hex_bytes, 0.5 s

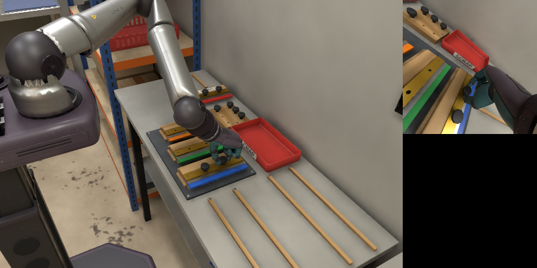R 67 648 722, 0 100 0, 89 0 46, 11, tips 14 28 125, 16 63 125, 6 45 69, -10 42 61, -22 40 56. Base. Camera 1552, 0 61 79, 100 0 0

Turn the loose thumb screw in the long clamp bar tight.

800800800800800800DAC7437A781C890851817800800800800800800800800800800800800
